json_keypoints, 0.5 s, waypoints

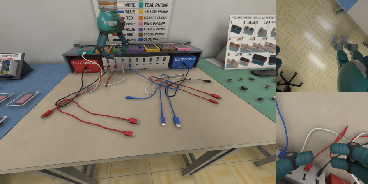R 509 -276 124, 1 1 -100, 8 100 1, 23, tips 0 -20 129, 12 19 131, -12 19 130. L 346 331 491, 0 0 -100, 0 -100 0, 126, tips 0 75 145, 12 -74 147, -12 -74 147. Base. Head -46 39. Camera 168 -61 255, 54 -56 -63, -72 -70 0
{"right": {"points": [507.6, -277.0, 243.8, 507.3, -297.1, 123.6, 510.7, -254.6, 124.0], "thumb": [0.0, -20.5, 129.2], "index": [11.5, 19.0, 130.6], "middle": [-11.5, 19.4, 130.4]}, "left": {"points": [345.5, 330.5, 611.0, 345.6, 257.6, 490.8, 345.6, 403.7, 491.1], "thumb": [0.0, 75.1, 145.4], "index": [11.5, -74.1, 146.5], "middle": [-11.5, -74.1, 146.5]}, "base": [0.0, 0.0, 0.000], "head": [-0.800, 0.682]}

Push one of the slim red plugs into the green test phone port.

{"right": {"points": [512.8, -172.1, 230.5, 525.1, -188.3, 110.3, 499.8, -153.7, 110.7], "thumb": [0.0, -19.8, 129.1], "index": [11.5, 18.7, 130.6], "middle": [-11.5, 19.9, 130.7]}, "left": {"points": [346.0, 330.4, 610.3, 346.0, 257.5, 490.2, 346.0, 403.6, 490.4]}, "head": [-0.798, 0.682]}
